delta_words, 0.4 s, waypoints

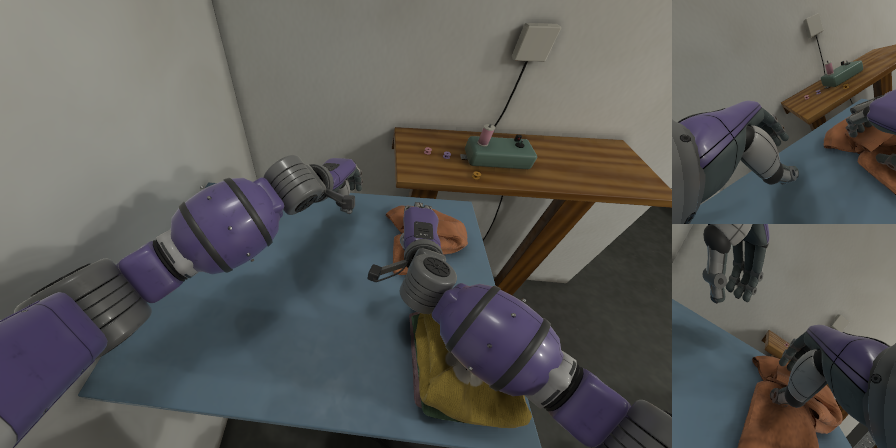R 161 501 434, 10 82 56, 15 -57 81, 39, tips 15 20 124, 21 74 125, 4 74 125, -13 74 122. L 35 441 477, 29 93 22, -29 31 -90, 43, tips 15 -18 124, 21 -76 126, 4 -76 125, -13 -76 122. Base. Head 8 48. Camera 544, 0 74 67, 100 0 0

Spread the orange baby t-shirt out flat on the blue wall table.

R right 5 up 2 away 24 tipaway 0 open 1t500500500i500501500m500500500r500500500 L right 0 open 1t500500500i500499500m500500500r499500501 B500500500
